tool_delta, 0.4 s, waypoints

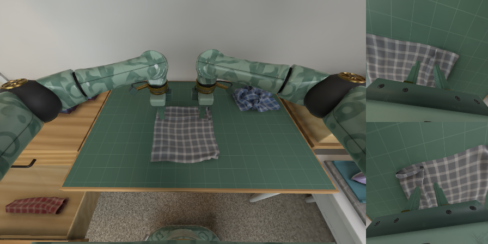R 76 419 386, -1 100 1, -1 1 -100, 34. L -84 421 383, 0 100 1, 0 -1 100, 34. Base. Head 0 52. Camera 1281, 0 78 62, 100 0 0

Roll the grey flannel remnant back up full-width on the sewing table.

R499493512500500500497 L499509512500500500500 E500500
